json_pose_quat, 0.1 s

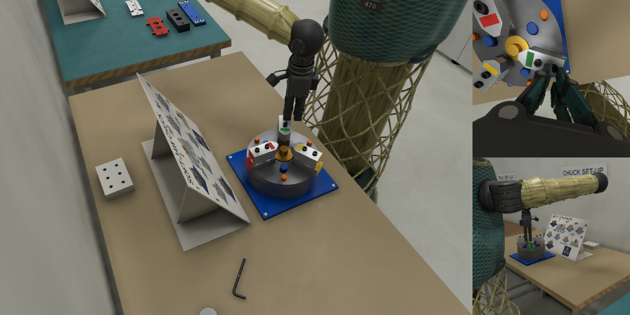R 505 -47 170, 0 0 -100, -85 -52 0, 11. Base. Camera 1197 246 832, -53 -37 -76, -58 81 1
{"arm": {"position": [0.505, -0.047, 0.170], "rotation": [0.001, -0.873, 0.488, 0.002], "gripper": 0.011}, "base": [0.000, 0.000, 0.000]}

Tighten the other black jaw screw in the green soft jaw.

{"arm": {"position": [0.506, -0.047, 0.170], "rotation": [0.003, -0.878, 0.478, -0.002], "gripper": 0.000}}
